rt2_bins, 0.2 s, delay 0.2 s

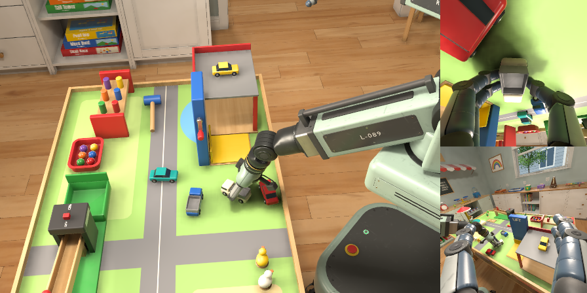R 602 -62 1045, 22 97 -13, 96 -24 -13, 126, tips 0 -75 146, 12 74 147, -12 74 147. L 480 333 643, 35 7 -93, -15 99 2, 34, tips 0 26 145, 12 -26 146, -12 -26 147. Camera -73 957 1681, 49 -50 -71, -74 -67 -4

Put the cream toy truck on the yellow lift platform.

0 128 128 128 128 128 128 0 128 128 128 128 128 128 128 128 128 129 127 146 125 149 129 215 128 128 128 128 128 128 128 128 128
